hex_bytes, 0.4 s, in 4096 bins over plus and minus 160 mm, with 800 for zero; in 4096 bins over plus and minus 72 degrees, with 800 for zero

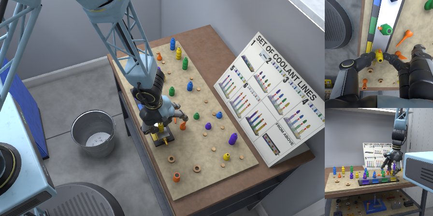R -7 876 507, 11 99 9, 82 -14 56, 15, tips 0 -20 175, 30 102 174, 0 18 178, -30 94 176. Base. Camera 957, 0 83 56, 100 0 0

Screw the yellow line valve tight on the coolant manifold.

80F80E8037FE78FB08FFF800800800800800800800800800800800800800800800
